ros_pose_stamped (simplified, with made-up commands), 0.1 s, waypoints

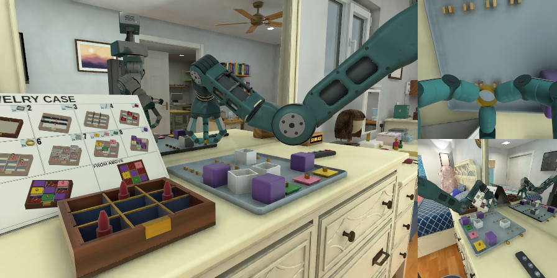R 600 143 108, 16 -12 -98, -80 56 -20, 18, tips 0 -18 136, 15 9 136, -15 8 136. Base. Camera -12 586 238, 79 -59 -15, -60 -80 -2
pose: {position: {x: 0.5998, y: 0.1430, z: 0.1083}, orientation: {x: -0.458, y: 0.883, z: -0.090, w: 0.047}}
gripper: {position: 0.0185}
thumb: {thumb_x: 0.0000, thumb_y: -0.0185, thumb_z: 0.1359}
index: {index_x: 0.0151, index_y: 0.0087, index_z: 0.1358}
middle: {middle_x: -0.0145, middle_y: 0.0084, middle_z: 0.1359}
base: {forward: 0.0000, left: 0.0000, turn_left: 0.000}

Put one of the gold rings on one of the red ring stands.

pose: {position: {x: 0.5656, y: 0.2309, z: 0.1083}, orientation: {x: -0.505, y: 0.858, z: -0.084, w: 0.050}}
gripper: {position: 0.0038}
thumb: {thumb_x: 0.0000, thumb_y: -0.0159, thumb_z: 0.1341}
index: {index_x: 0.0114, index_y: 0.0069, index_z: 0.1337}
middle: {middle_x: -0.0108, middle_y: 0.0066, middle_z: 0.1330}
base: {forward: 0.0003, left: 0.0000, turn_left: 0.000}
